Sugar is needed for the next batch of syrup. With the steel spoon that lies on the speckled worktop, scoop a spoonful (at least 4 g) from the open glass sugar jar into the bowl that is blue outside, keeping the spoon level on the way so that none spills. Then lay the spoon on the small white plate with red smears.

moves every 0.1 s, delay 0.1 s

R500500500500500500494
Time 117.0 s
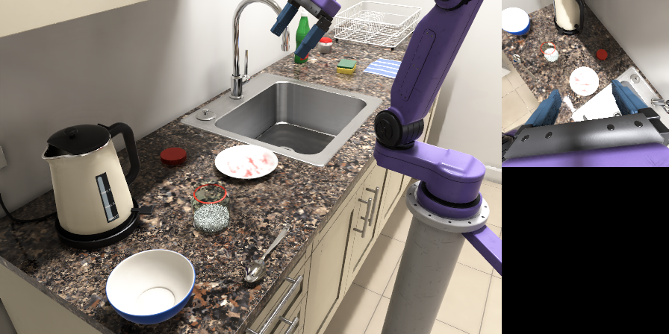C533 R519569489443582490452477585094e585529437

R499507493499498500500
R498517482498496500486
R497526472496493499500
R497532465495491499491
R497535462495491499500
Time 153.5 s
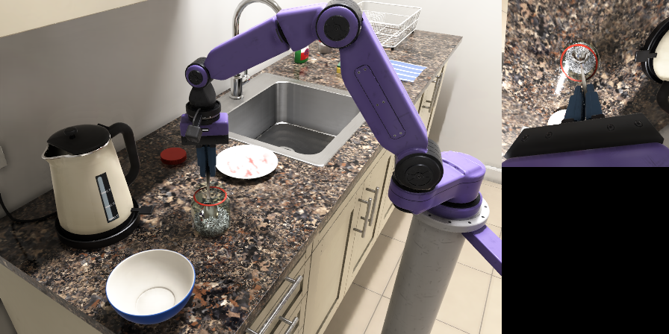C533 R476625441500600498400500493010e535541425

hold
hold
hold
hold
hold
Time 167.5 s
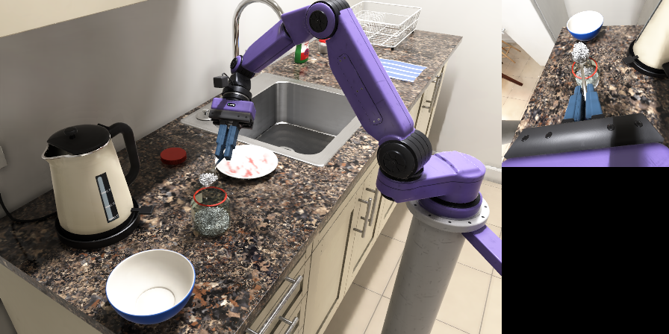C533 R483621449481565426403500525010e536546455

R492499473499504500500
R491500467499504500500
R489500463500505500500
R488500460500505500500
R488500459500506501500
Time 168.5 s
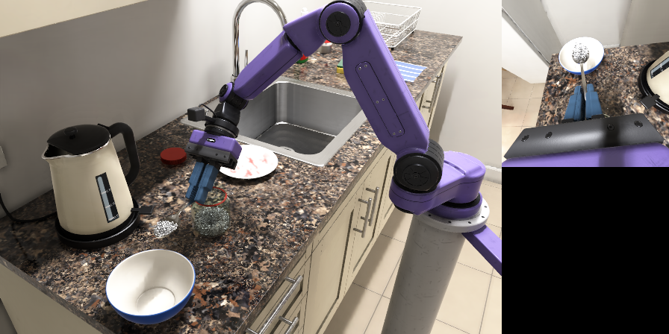C533 R472621409467564431410500543010e538541430

R492499470500504500500
R493499477500503500500
R494500483500502500500
R497500491
R499499497500501501500
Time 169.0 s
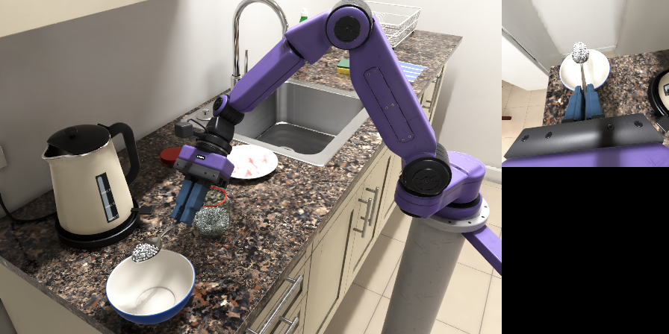C533 R468621395463565433412500548010e538540421

hold
R500500501500500500500
hold
R500500500
hold
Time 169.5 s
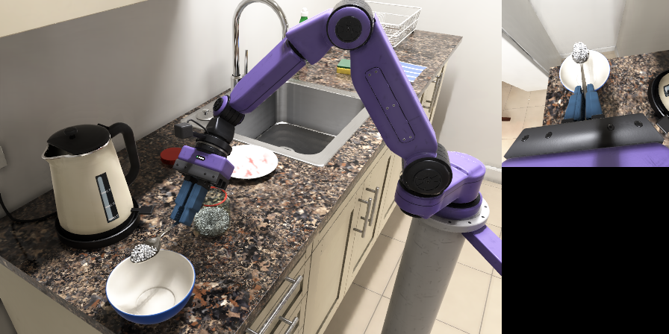C533 R468621395463565433413500549010e538540420

hold
hold
hold
hold
hold
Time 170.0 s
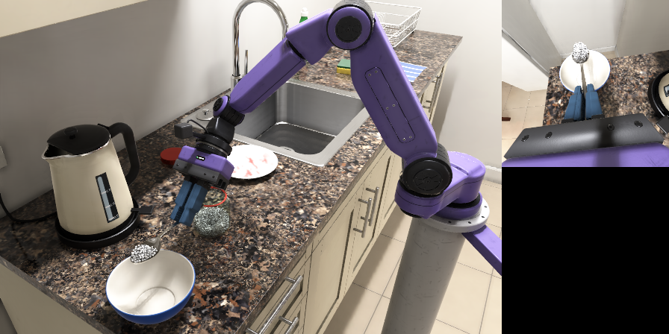C533 R468621395463565433413500549010e538540420

hold
hold
hold
hold
hold
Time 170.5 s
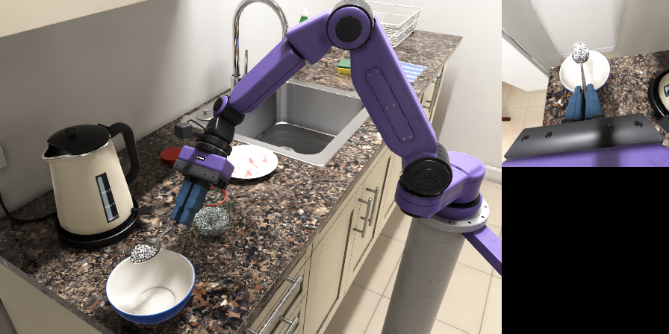C533 R468621395463565433413500549010e538540420

hold
hold
hold
hold
hold
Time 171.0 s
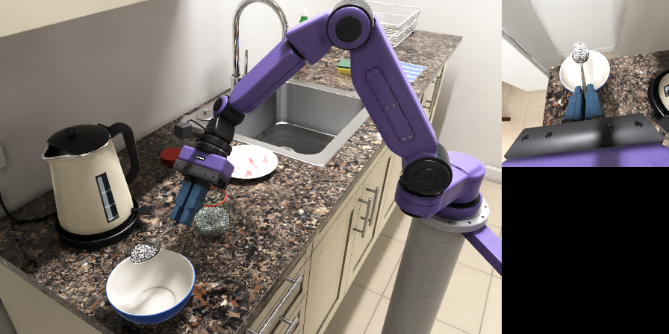C533 R468621395463565433413500549010e538540420

hold
R498502503506497502500
R495505505513494504500
R494505505515493505500
R494505505515493505500
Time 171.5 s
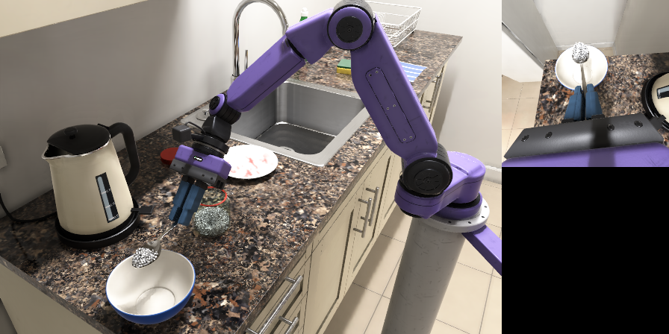C533 R466622397464571440410491543010e538540419

R494505505515493505500
R495505503515492505500
R495505502515492505500
R495505502515493505500
R496505501515493505500
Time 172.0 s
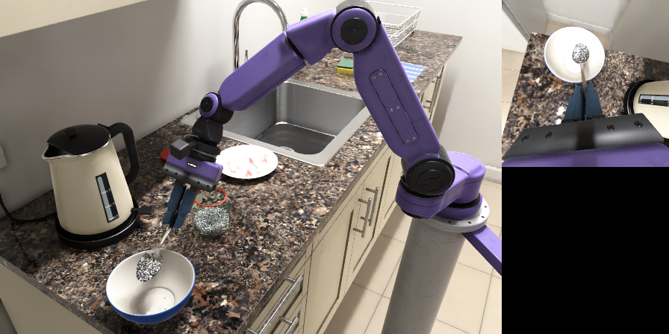C533 R463625399464583457407472524010e539539415

R496504500515493505500
R496501499515493505500
R496499497515493505500
R497497494515493505500
R498495493515493505500
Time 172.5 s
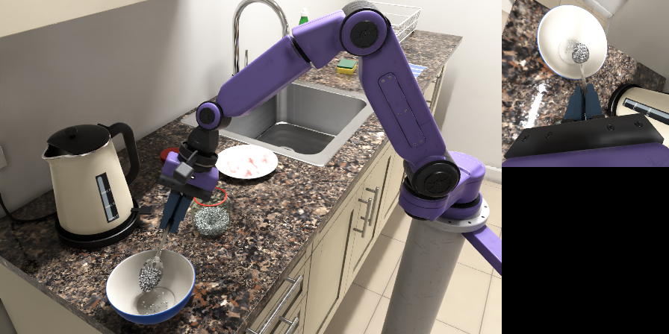C533 R461626398460589478409459501010e540539410

R498494492515493505500
R498494492515493505500
R498494491515493505500
R499495491515493504500
R499496490516493504500
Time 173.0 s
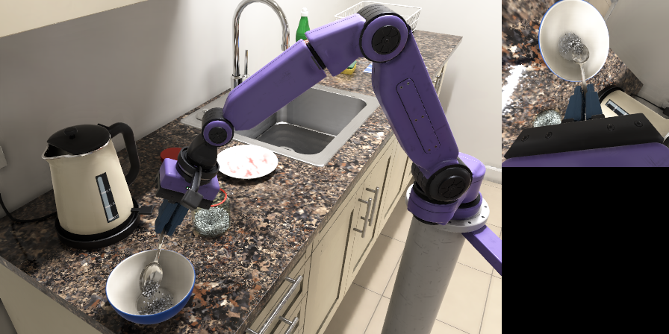C533 R460623393453588498415454476010e544538401

R500496490516493505500
R500496489515492505500
R500497489515492505500
R500498489515493505500
R500498489514493505500
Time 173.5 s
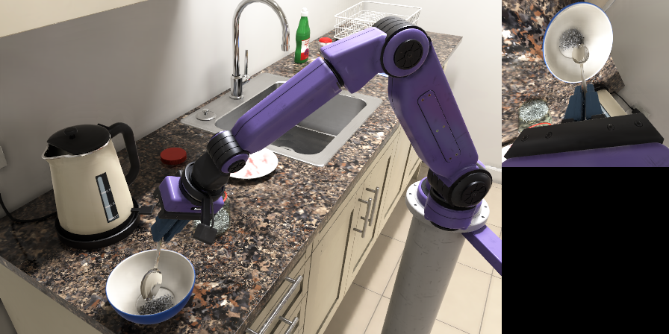C533 R460622388445582514423457453010e548540392

R501498494509496503500
R501499498
hold
hold
hold
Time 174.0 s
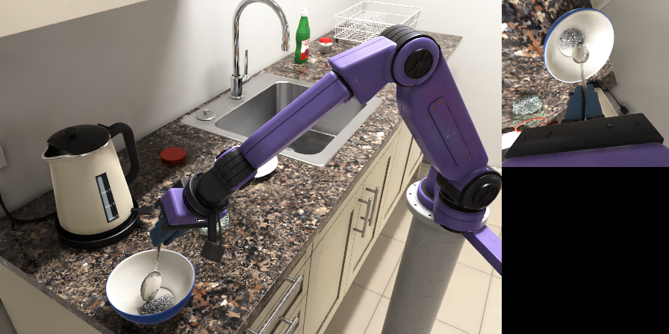C533 R460621385440577521428460443010e550542388

hold
hold
hold
hold
hold
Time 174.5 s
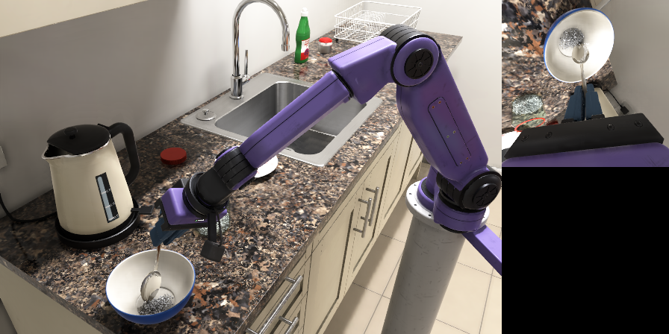C533 R460621385440577521428460443010e550542388

hold
hold
hold
hold
hold
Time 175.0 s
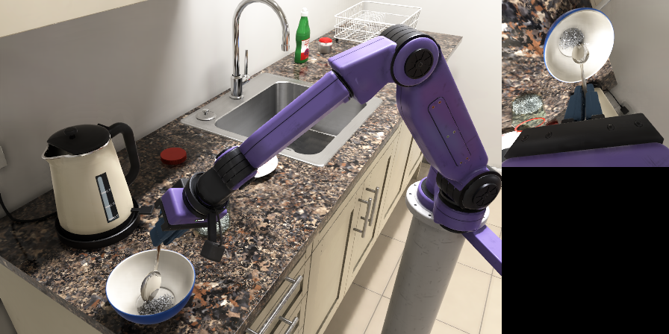C533 R460621385440577521428460443010e550542388

hold
R501484508494504499500
R504469518488508497500
R507467525485510497500
R509472530485510497500
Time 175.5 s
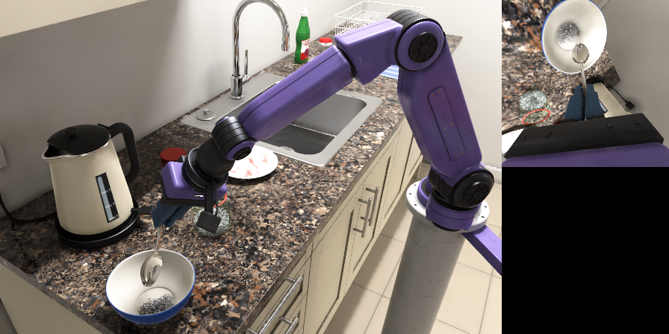C533 R462612390444581516423456454010e552538392

R511478537485510497500
R513484541485510497500
R514490544486510497500
R515496546486510497500
R517501547485510497500
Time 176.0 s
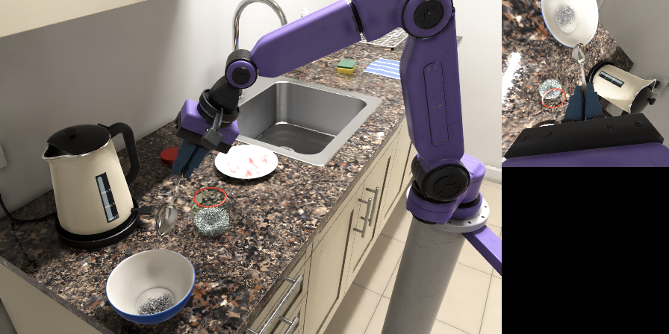C533 R468603412451587503414452483010e559531406

R517504548485510497500
R518506548486510497500
R518507547486510496500
R519507547485510496500
R519507547485510497500
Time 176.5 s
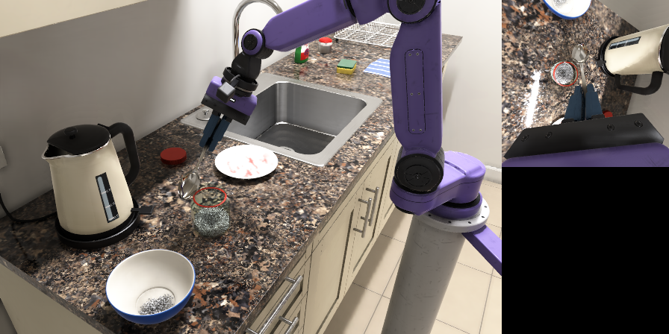C533 R478606439455588487411457513010e560529419

R519507546486510497500
R519508546486510497500
R519508545485510497500
R519510544486510497500
R519515543487510497500
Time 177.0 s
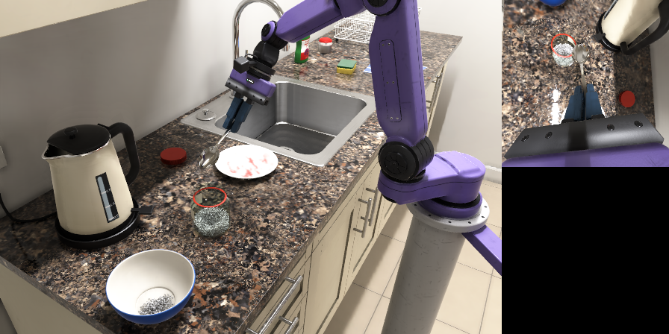C533 R488610464456585470414470541010e556531436

R518521541488509497500
R517525540489508497500
R517529539489508497500
R517531536489507498500
R516532532490507498500
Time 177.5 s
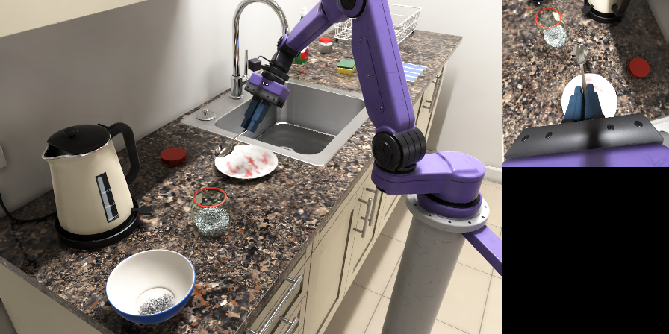C533 R497621485455580460420485558010e551538460

R513534527491507498500
R510535520492506498500
R507532513494504499500
R504527508496503499500
R502521505498502499500
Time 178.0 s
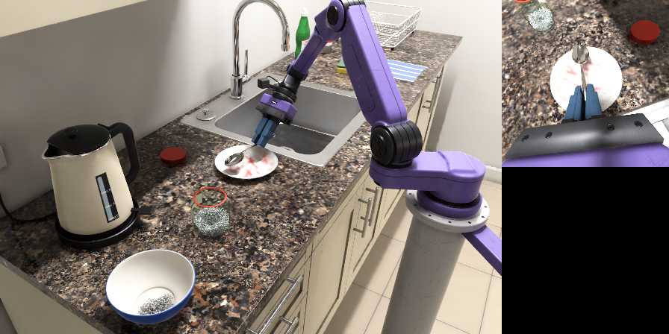C533 R504641498452573451427499569010e550551482

R501515502
R501507500
R501502500
hold
hold
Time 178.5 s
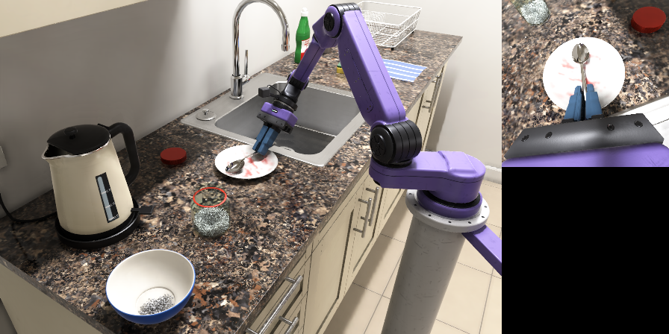C533 R504647499452573451428500570010e549555486

R500500500500500500519
hold
hold
hold
hold
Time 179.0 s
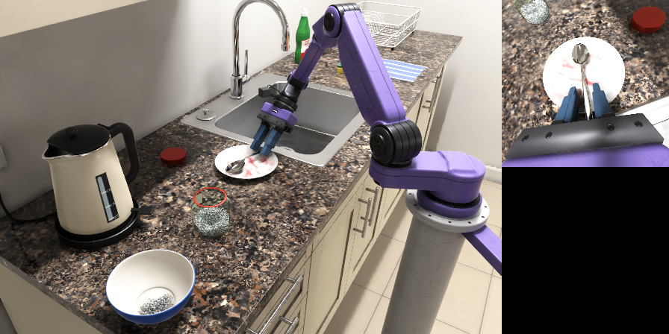C533 R504647499452573451428500570029e549555486

hold
R500498499500500500504
R501487499
R503474498500500500518
R507465495
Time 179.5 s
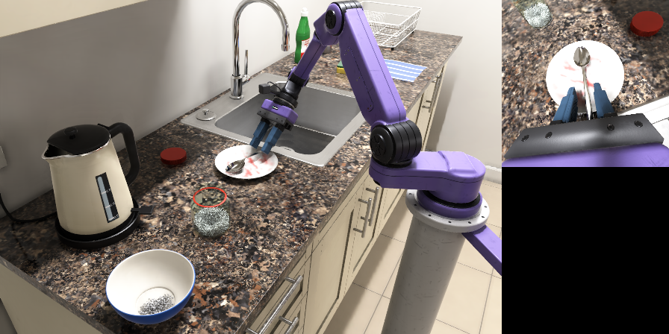C533 R504643499452573451428500569047e549553485

R510461492500500500525
R513457489
R515458489
R509474493499500500500
hold
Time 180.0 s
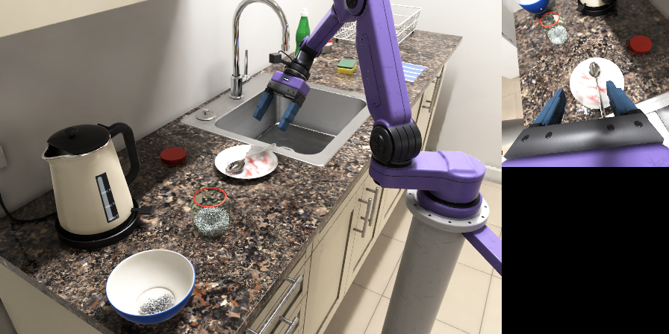C533 R510622495452573451428499570076e557540472

R500500499
hold
hold
hold
hold
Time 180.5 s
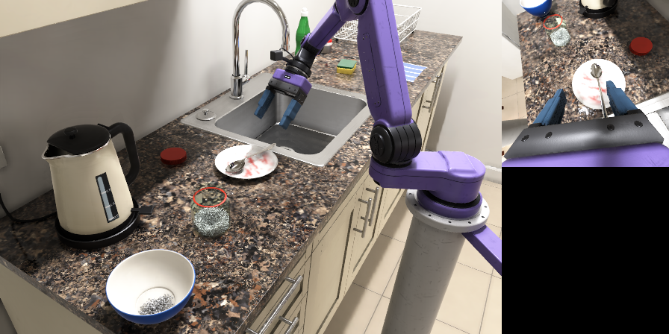C533 R511621494452573451428500570076e557539471

hold
hold
hold
hold
hold
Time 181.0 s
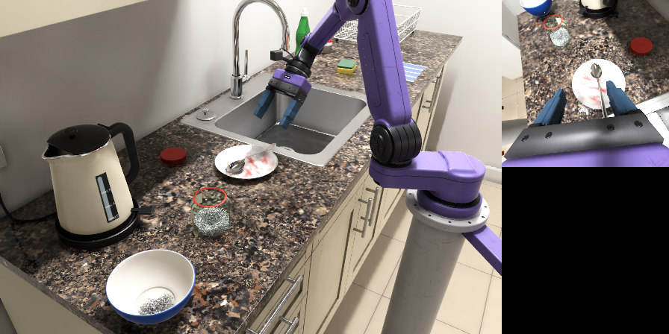C533 R511621494452573451428500570076e557539471

hold
hold
hold
hold
hold
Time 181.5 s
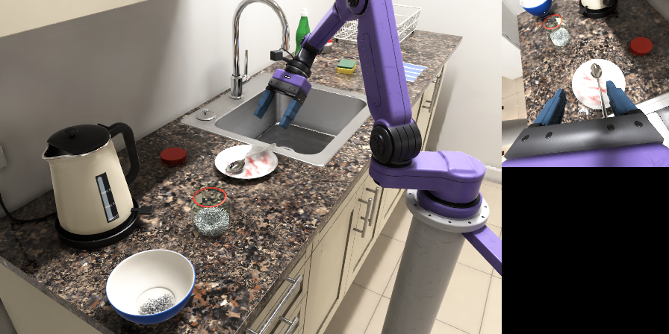C533 R511621494452573451428500570076e557539471

done
